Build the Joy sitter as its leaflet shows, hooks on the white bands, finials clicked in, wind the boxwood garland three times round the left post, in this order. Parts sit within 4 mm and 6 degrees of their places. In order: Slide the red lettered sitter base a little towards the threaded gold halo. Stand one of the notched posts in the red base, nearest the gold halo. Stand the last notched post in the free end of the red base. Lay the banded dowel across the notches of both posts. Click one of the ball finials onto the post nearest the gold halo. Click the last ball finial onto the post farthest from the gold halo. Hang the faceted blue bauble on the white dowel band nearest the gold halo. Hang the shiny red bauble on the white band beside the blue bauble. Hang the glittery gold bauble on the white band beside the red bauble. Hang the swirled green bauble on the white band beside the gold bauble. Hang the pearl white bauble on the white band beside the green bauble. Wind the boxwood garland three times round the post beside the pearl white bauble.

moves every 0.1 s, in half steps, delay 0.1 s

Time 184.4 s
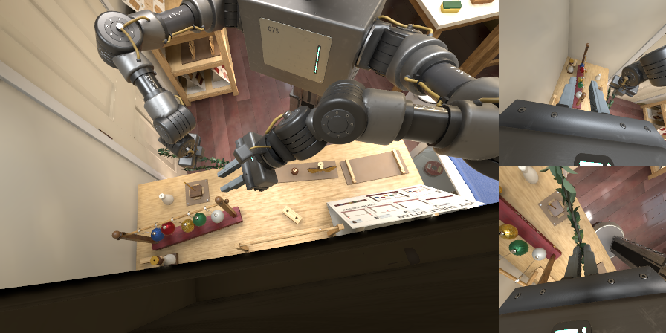C567 R425701337494598517512483598007e408600371 L468631289421558480476500597025e583589286

R488482496490466482500
R488484496488468484500 L500504504
R490490498486468484500 L498528518
R494494500486468484500 L489552536500500502500
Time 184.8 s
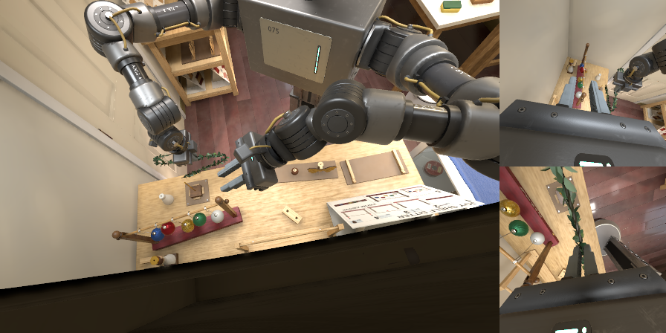C567 R422698336503599510487491599007e401598379 L468632289421558480476500597025e582589286

R500504504486466484500 L475562555502494510500
R508512506484466484500 L462560567506488518500
R512518510484468486500 L460564571507484524500
R512516510482468488500 L466572567509484526500e414546492
